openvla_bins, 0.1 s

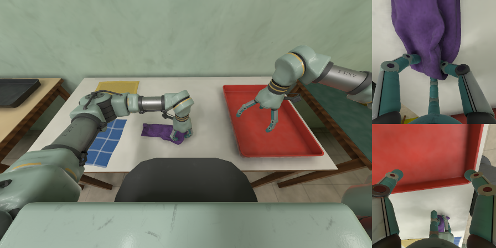R 311 -34 549, 0 58 81, -62 64 -46, 133, tips 0 -75 147, 64 37 147, -65 37 146. L -18 56 658, -1 58 81, -13 -81 57, 30, tips 0 13 147, 34 -19 145, -15 -9 147. Base. Head 0 54. Camera 587, 0 -58 -82

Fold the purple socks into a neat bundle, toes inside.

128 128 128 128 128 128 238 128 128 128 128 128 128 128 128 128 128 127 127 128 128 128 43 128 127 128 128 128 128 129 128 128 128 128 128 128 128
